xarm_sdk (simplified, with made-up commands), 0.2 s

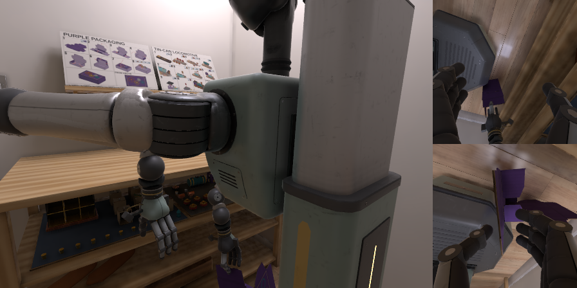R 340 -127 373, -20 -12 -97, 41 -91 3, 34, tips 0 -27 145, 23 24 147, 0 25 146, -23 24 147. L 306 213 649, -1 0 -100, 97 26 -1, 116, tips 0 67 145, 23 -66 146, 0 -66 147, -23 -66 146. Base. Camera -278 398 1059, 80 -57 -18, -58 -82 1
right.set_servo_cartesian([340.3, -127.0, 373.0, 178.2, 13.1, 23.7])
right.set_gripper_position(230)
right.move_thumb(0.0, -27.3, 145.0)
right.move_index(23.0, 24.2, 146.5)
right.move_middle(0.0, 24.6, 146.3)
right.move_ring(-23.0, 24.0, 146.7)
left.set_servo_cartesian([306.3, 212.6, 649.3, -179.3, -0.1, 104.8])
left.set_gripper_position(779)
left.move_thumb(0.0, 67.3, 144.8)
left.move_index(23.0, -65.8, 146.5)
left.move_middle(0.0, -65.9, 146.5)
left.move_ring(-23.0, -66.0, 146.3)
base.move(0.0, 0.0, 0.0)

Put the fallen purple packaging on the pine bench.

right.set_servo_cartesian([335.7, -128.9, 352.3, 178.3, 13.0, 23.8])
right.set_gripper_position(198)
right.move_thumb(0.0, -25.3, 145.0)
right.move_index(23.0, 21.6, 146.5)
right.move_middle(0.0, 23.2, 146.3)
right.move_ring(-23.0, 21.3, 146.7)
left.set_servo_cartesian([306.3, 212.7, 649.2, -179.4, -0.1, 104.8])
left.set_gripper_position(780)
left.move_thumb(0.0, 66.7, 145.6)
left.move_index(23.0, -66.1, 146.4)
left.move_middle(0.0, -66.2, 146.4)
left.move_ring(-23.0, -66.4, 146.2)
